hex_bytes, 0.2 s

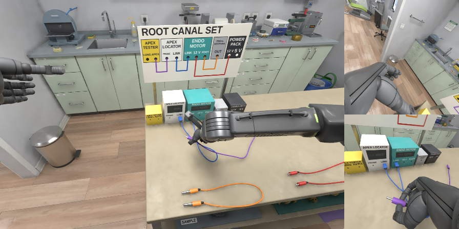R 76 454 367, -49 87 4, 52 26 82, 3, tips 15 27 91, 16 46 92, 6 38 53, -8 36 47, -18 35 43. L -254 144 276, 35 47 81, 92 -33 -21, 81, tips 13 10 103, 18 -89 104, 3 -89 105, -11 -90 102, -24 -88 86. Base. Head -7 41. Camera 554, 0 66 75, 100 0 0

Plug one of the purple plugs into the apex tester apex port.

7FC8037FE800800800FFF8008008008008008008008008008008008008008008007FF80C7FF80080080000080080080080080080080080080080080080080080080082789B7FF800800
